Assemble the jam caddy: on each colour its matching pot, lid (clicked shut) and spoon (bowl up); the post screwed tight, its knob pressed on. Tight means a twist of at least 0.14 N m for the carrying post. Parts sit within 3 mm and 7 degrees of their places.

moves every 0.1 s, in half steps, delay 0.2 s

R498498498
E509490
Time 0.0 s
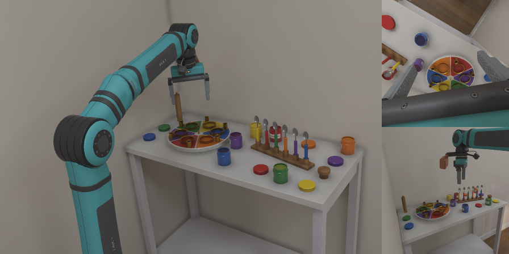C524 R489638610500600500400500491110

E530467
E553442
E565429
E556438
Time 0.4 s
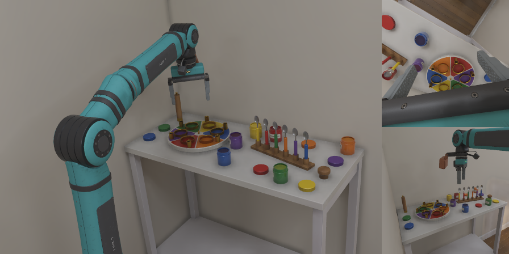C524 R489638611500600500400500491110

hold
hold
hold
hold
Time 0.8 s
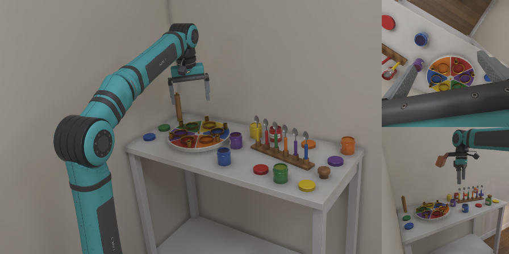C524 R489638611500600500400500491110

hold
hold
hold
B503499500
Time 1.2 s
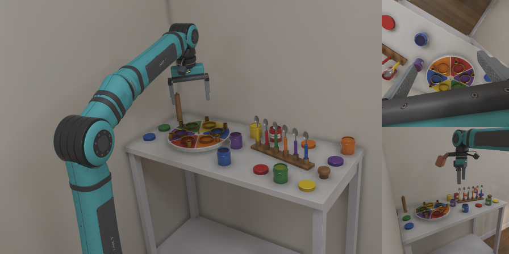C524 R489638611500600500400500491110

B512495500
B526489500
R500500502 B540484500
B549480500
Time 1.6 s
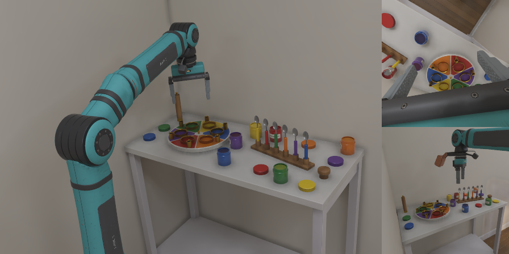C524 R490638613500600500400500491110

B552479500
B551479499
B546482499
B536486500
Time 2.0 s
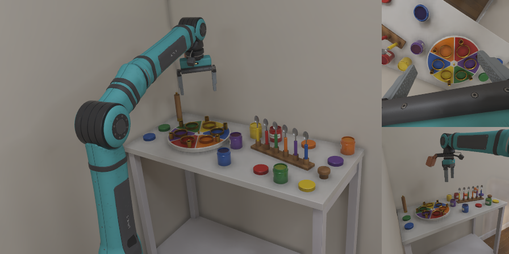C524 R498639639500600500400500491110

B522491500
hold
hold
hold
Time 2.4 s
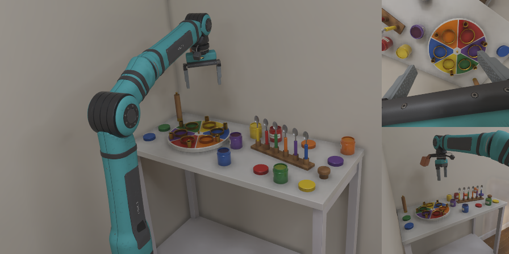C524 R501638649500600500400500491110

hold
hold
hold
hold
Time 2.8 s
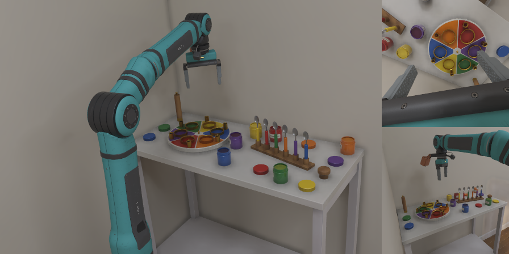C524 R501638649500600500400500491110

R502492496500500500460
R509492495
R523512490
R535542487
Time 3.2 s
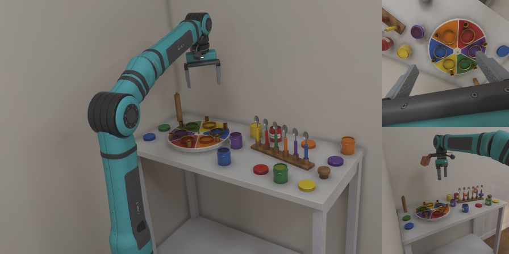C524 R502638649500600500400500491082

R548576484
R556596481500502500500
R558606479
R560608479
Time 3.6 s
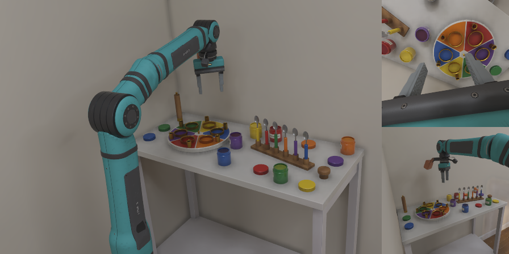C524 R510650646500600500400500492070

R558608481500502498500
R556606480
R550598482
R539584485
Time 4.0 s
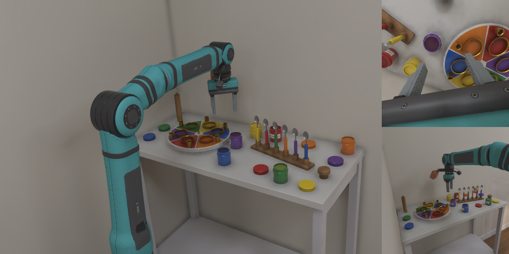C524 R522671643500600499400500493070

R525562490
R512540495
R504518496
hold
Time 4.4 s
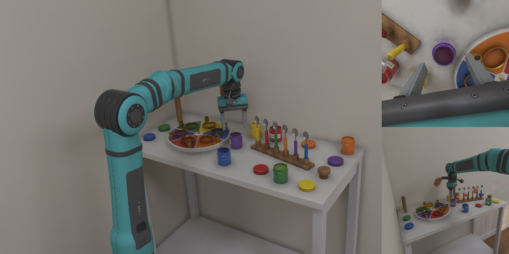C524 R527683641500600499400500493070

R498498498502502500500
hold
hold
hold
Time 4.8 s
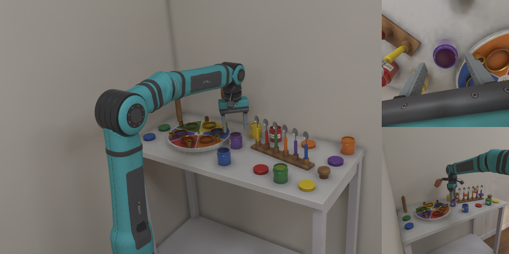C524 R528685641500600500400500494070

hold
R498496498
R498494496
hold
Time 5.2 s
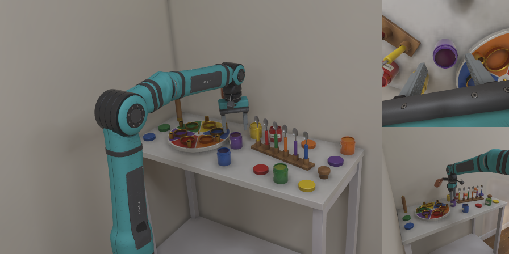C524 R528685641500600500400500494070

hold
hold
R498512500
R498530500
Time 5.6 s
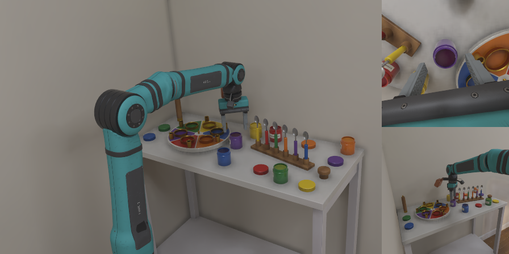C524 R528685641500600500400500494070

R498550500500498500500
R498560498
R498552498
R498536498
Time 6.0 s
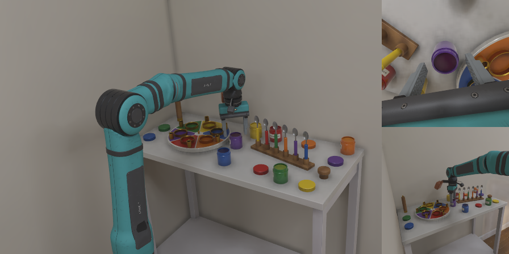C524 R528691641500600500400500493070

R498516498
hold
hold
R498496498500500500469
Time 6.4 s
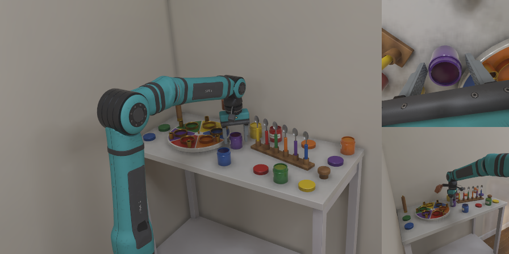C524 R528698641500600500400500493070

hold
hold
hold
hold
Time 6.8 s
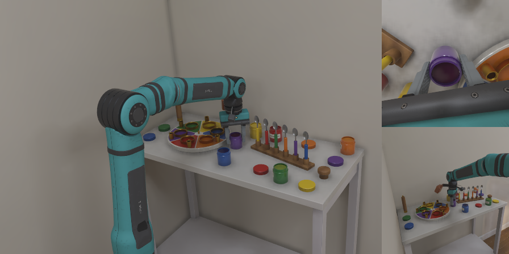C524 R528698641500600500400500493051

hold
R498486498
R494470500
R481446507
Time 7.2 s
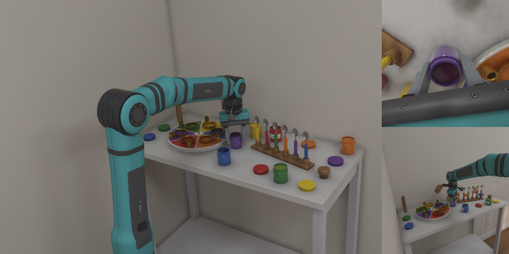C524 R528698641500600500400500493051

R465428515
R440428530
R419440540
R404458547
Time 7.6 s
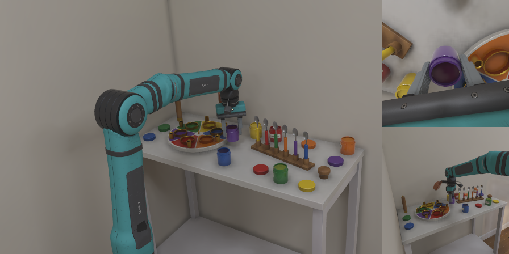C524 R524688643500600500400500493051

R398472549
R396484551
R394488552
R394490552
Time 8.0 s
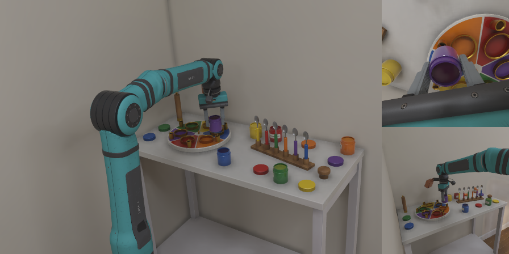C524 R506682652500600500400500493051

R394492550
R394498550
R398504549
R413516542
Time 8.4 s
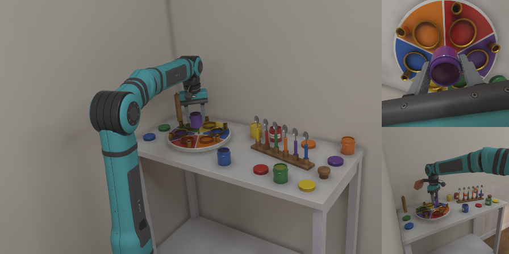C524 R484681663500600500400500493051

R434528531
R459532519
R481526509
R494514502
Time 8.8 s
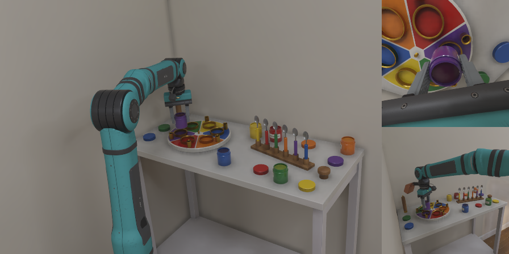C524 R472684670500600500400500493051

R498502498
hold
hold
R500506500
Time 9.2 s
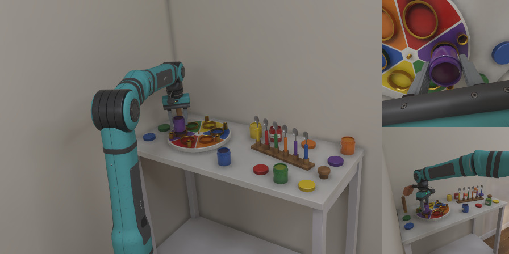C524 R471687670500600500400500493051

R500514500
R500516500
R500514498
R500516498502500500500
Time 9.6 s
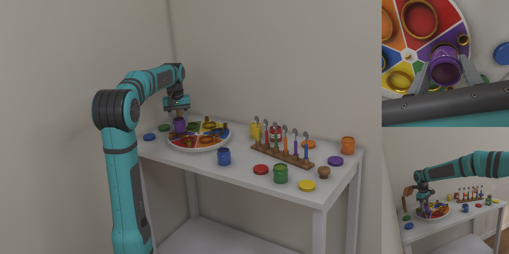C524 R471689671500600500400500493051

R498520498
R498512498
R498504498
hold
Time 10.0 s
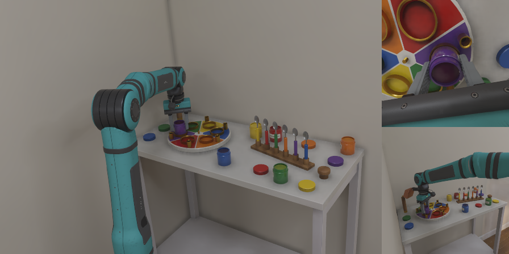C524 R471693671500600501400500493051

hold
R500500498500500500513
hold
hold
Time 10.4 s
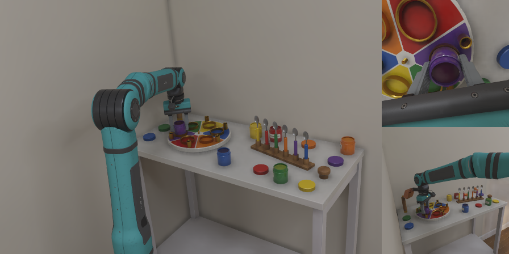C524 R471693671499600501400500493051

hold
R498488498
R498474498
R500454498
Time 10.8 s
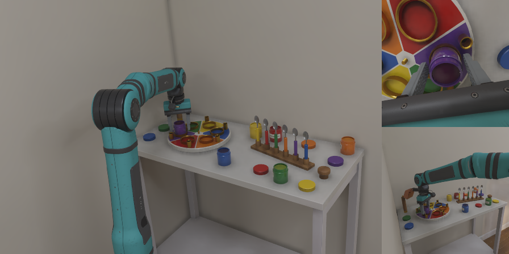C524 R471693671499600501400499493064

R502434498
R522430496500496500500
R555442490500490500500
R589466485500482500500
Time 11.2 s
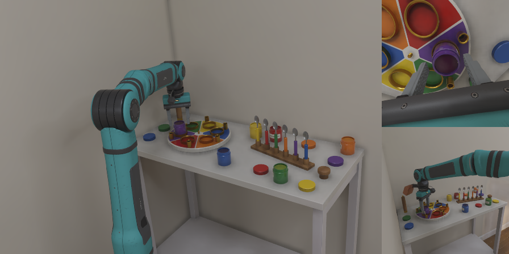C524 R471685671499600501400499493064

R612484483500474500500
R622496480500468498506
R626502480500464498500
R626504480499464498500
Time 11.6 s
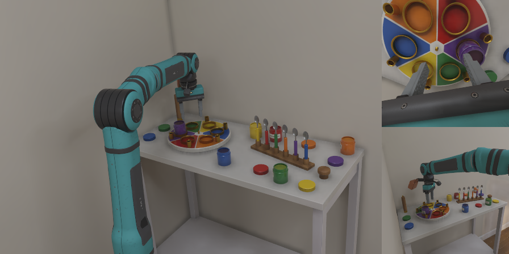C524 R488679668499600501402499480065

R625504481499464498500
R625502480499464497500
R624504480501464498500
R626504481501466498500
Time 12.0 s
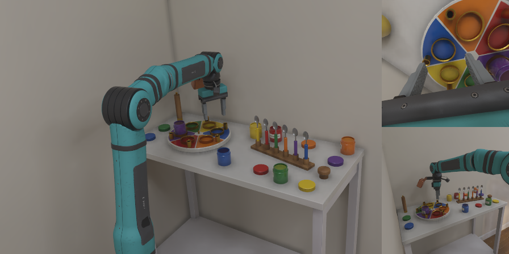C524 R512680665499600500410500457070

R625504481499466497500
R618504482499470497500
R605508483498476499500
R578512487498484499500
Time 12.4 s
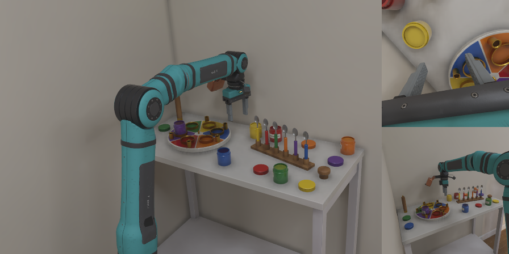C524 R535681662500600501422500438070

R548518492
R521514495
R507508496501500499500
hold
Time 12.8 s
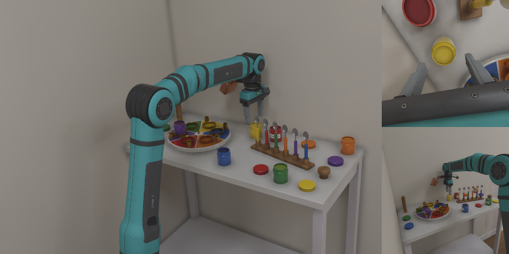C524 R549684660500600500428500431070

hold
hold
R499512499
R499528499
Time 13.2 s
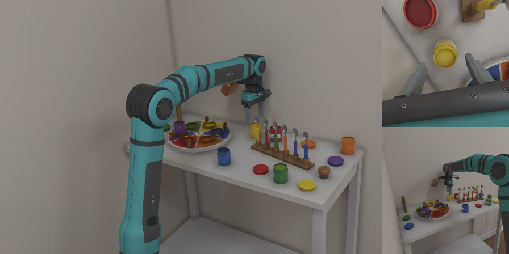C524 R550685660500600500428500431070

R499550499
R499560499
R497554497
R497536497
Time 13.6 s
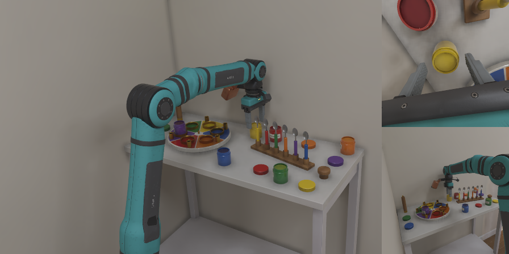C524 R550693660500600500428500431070

R497516497
hold
hold
R499496499500500500470
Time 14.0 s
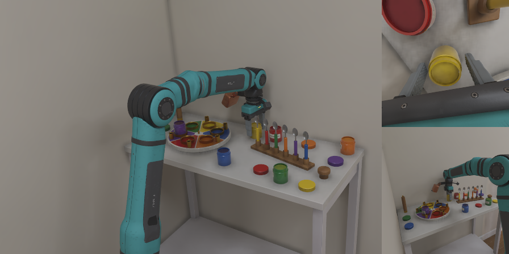C524 R550698660500600500428500431070

hold
hold
hold
hold
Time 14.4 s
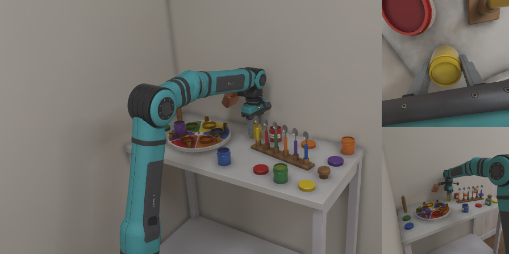C524 R550698660500600500428500431051

hold
R499484499
R496470499
R483446506
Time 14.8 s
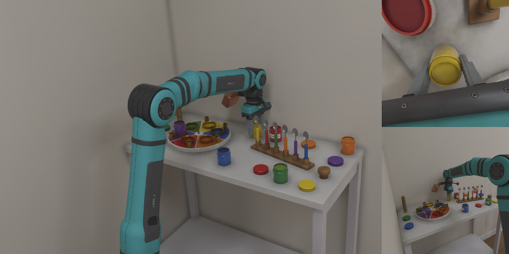C524 R550698660500600500428500431051

R466428515
R440430528
R417444540
R402464547
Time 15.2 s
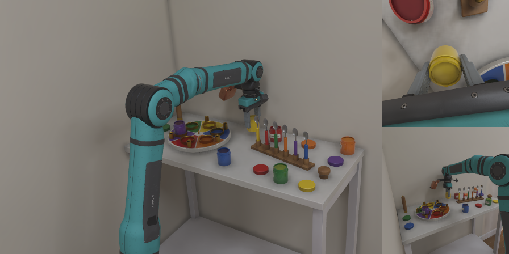C524 R546689662500600500428500431051

R396476550
R395488549
R396494550
R396498550
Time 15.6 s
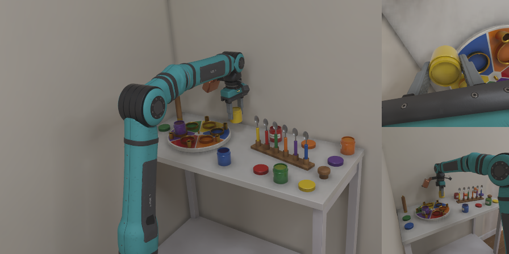C524 R528683671501600500428500431051

R399500550
R410508542
R429516534
R457520519
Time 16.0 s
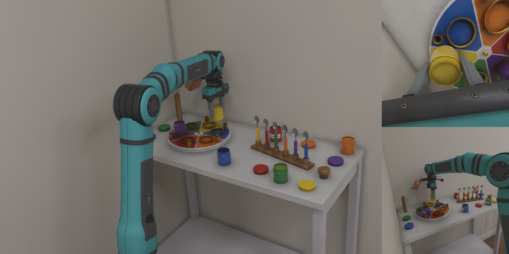C524 R507683681501600500428501431051

R478520509
hold
R496502499
hold
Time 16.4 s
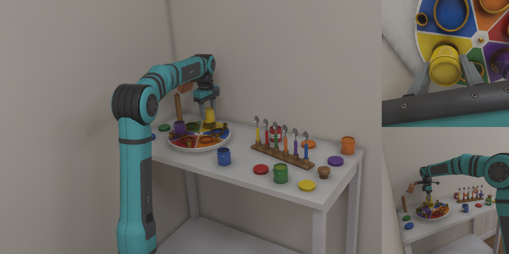C524 R502687684500600500428500431051

hold
R499504499
R499512499
R499516499
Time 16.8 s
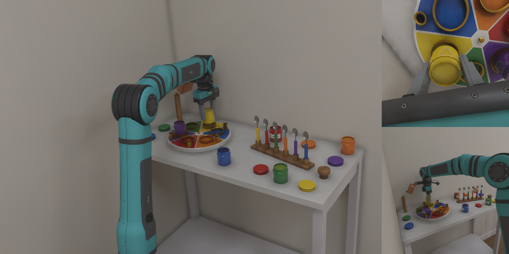C524 R502688684500600500428500431051

R499514499
R499516499
R500518497
R500512497
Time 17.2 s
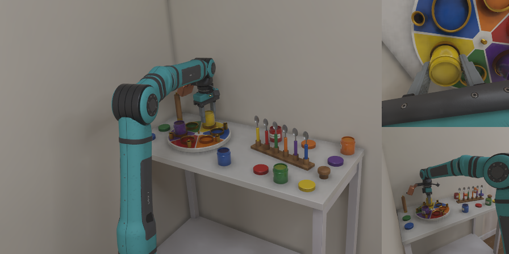C524 R502691684500600500428500431051

hold
R497498497
hold
hold
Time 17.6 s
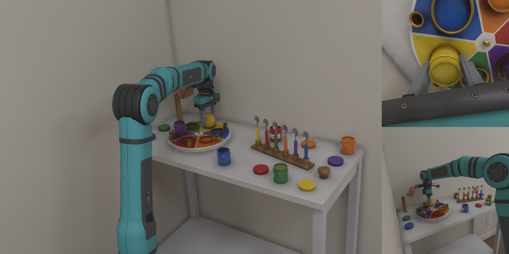C524 R502693684500600500428500431051

R499498499500500500513
hold
hold
hold
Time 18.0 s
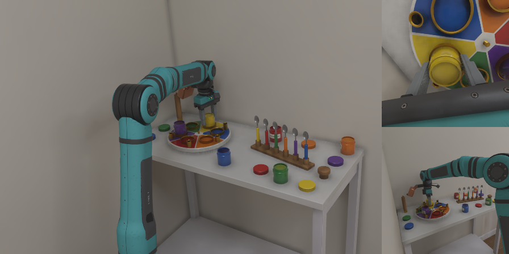C524 R502693684500600500428500431063

R497490497
R497478497
R499456499
R500434497
